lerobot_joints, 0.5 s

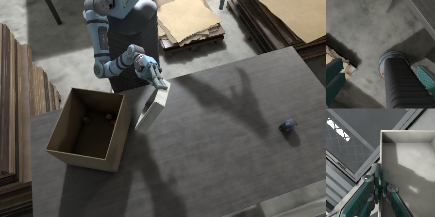R joints 28 42 115 -16 -61 92, 530 -487 365, 81 -56 16, -28 -61 -74, 3. L joints 104 0 3 0 -108 0, 553 212 264, 0 0 -100, 0 -100 0, 120. Torso joints 412. Camera 762 -887 1068, -23 41 -88, 89 46 -2
{"right_j1.pos": 28.3, "right_j2.pos": 42.4, "right_j3.pos": 115.0, "right_j4.pos": -16.4, "right_j5.pos": -61.0, "right_j6.pos": 92.0, "right_grip.pos": 3, "left_j1.pos": 104.5, "left_j2.pos": 0.0, "left_j3.pos": 3.0, "left_j4.pos": -0.1, "left_j5.pos": -107.6, "left_j6.pos": 0.0, "left_grip.pos": 100, "t1.pos": 411.8}

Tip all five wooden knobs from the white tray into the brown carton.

{"right_j1.pos": 35.4, "right_j2.pos": 35.2, "right_j3.pos": 106.2, "right_j4.pos": 7.7, "right_j5.pos": -56.4, "right_j6.pos": 63.5, "right_grip.pos": 0, "left_j1.pos": 104.7, "left_j2.pos": 0.0, "left_j3.pos": 2.5, "left_j4.pos": 0.0, "left_j5.pos": -107.3, "left_j6.pos": 0.0, "left_grip.pos": 100, "t1.pos": 411.8}
